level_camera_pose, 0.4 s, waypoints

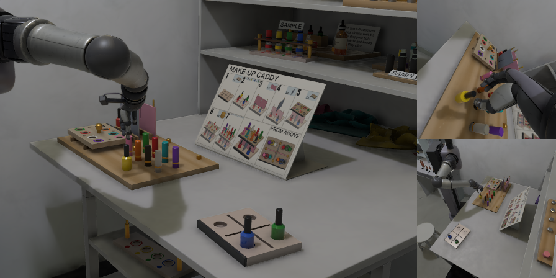R -223 442 1464, 0 100 0, -27 0 96, 26, tips 12 20 104, 20 58 105, 5 59 105, -8 34 55. Base. Camera 1327, 1 30 96, 100 -2 0
R444611616500600500473500596026t500500500i500500500m500500500r500500500 B500500500

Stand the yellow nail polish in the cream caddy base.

R443613617500600500471500596026r500500499
